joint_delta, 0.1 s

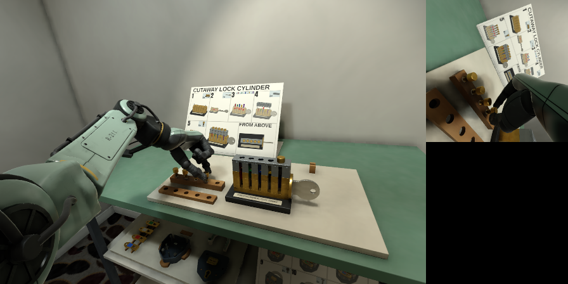R joints -52 -7 104 -44 -72 22, 455 225 65, 27 -45 -85, 91 42 7, 3, tips 19 40 148, 21 72 150, 8 53 85, -13 48 76. Torso joints 772. Camera 155 -201 358, 58 73 -36, 75 -65 -10

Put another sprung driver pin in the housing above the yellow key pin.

R500500510502493493497t501511497i501490497m500500496r500500497
